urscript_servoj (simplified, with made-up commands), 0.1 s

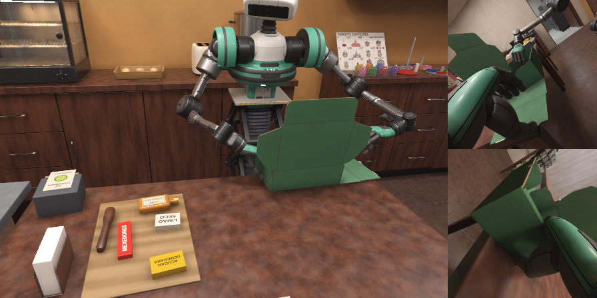R joints 25 32 -22 91 81 -65 -90, 521 -132 780, 39 23 -89, -9 97 21, 4, tips 17 39 123, 21 58 124, 5 59 125, -12 60 122, -28 63 109. L joints 17 53 -11 76 125 -86 -97, 428 306 815, 5 -54 -84, -8 83 -55, 57, tips 15 -11 124, 21 -82 125, 4 -83 125, -12 -83 122, -28 -85 109. Torso joints 239. Base. Camera 1396 -453 1331, -88 17 -44, 18 98 2
right: servoj([0.4444, 0.5662, -0.3792, 1.5893, 1.4207, -1.1345, -1.5752])
right: rq_move(245)
right: set_thumb([0.017, 0.039, 0.123])
right: set_index([0.021, 0.058, 0.124])
right: set_middle([0.005, 0.059, 0.125])
right: set_ring([-0.012, 0.060, 0.122])
right: set_little([-0.028, 0.063, 0.109])
left: servoj([0.2883, 0.9263, -0.1908, 1.3350, 2.1760, -1.5069, -1.6951])
left: rq_move(105)
left: set_thumb([0.015, -0.011, 0.124])
left: set_index([0.021, -0.082, 0.125])
left: set_middle([0.004, -0.083, 0.125])
left: set_ring([-0.012, -0.083, 0.122])
left: set_little([-0.028, -0.085, 0.109])
set_torso([0.239])
set_base([0.000, 0.000, 0.0000])

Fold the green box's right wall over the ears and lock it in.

right: servoj([0.4388, 0.5640, -0.3762, 1.5884, 1.4238, -1.1266, -1.5850])
right: rq_move(255)
right: set_thumb([0.019, 0.067, 0.109])
right: set_index([0.020, 0.044, 0.118])
right: set_middle([0.004, 0.050, 0.121])
right: set_ring([-0.012, 0.055, 0.120])
right: set_little([-0.027, 0.063, 0.109])
left: servoj([0.3396, 0.8537, -0.2438, 1.1955, 2.1196, -1.5447, -1.7903])
left: rq_move(104)
left: set_index([0.021, -0.083, 0.125])
left: set_ring([-0.012, -0.084, 0.122])
set_base([0.000, 0.000, 0.0001])
